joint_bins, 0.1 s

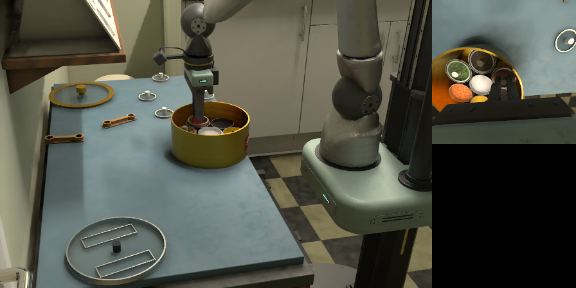R joints -10 6 -18 122 2 53 -10, 418 -50 906, 0 0 -100, 1 -100 0, 11. Torso joints 394. Base. Camera 638 1080 1452, -20 -86 -48, -98 22 2

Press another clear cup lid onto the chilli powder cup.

128 129 128 129 128 126 128 0 128 128 128 128
